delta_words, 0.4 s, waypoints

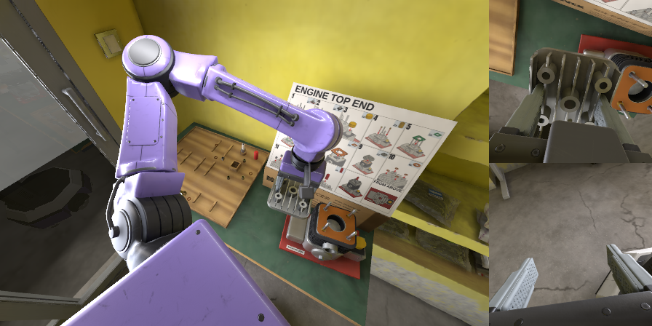R 82 1003 -391, -61 57 -55, -68 0 74, 94. L 134 432 263, -1 100 -1, 93 1 -38, 69. Base. Head 48 50. Camera 1490, 0 77 64, 100 0 0

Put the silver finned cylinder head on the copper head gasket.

R right 0 tipaway 0 L right 52 up 18 near 26 ccw 1 tipright 1 close 10 B500500499 E496499
